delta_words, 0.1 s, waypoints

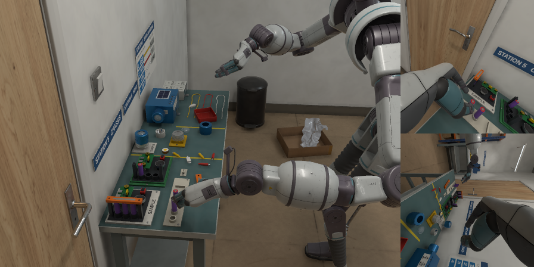R 76 734 1698, -85 53 3, -10 -10 -99, 12, tips 21 35 153, 23 81 154, 9 54 92. L -66 897 1077, -49 62 62, 76 -4 64, 18, tips 21 -31 153, 23 -85 155, 9 -54 92. Base. Camera 1807, 0 52 85, 100 1 0

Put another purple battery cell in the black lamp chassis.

R right 0 tipaway 1 close 1t500500500i501499500m500500500 L up 1 away 1 tipaway 0t500500500i500500500m500500500 B500500500
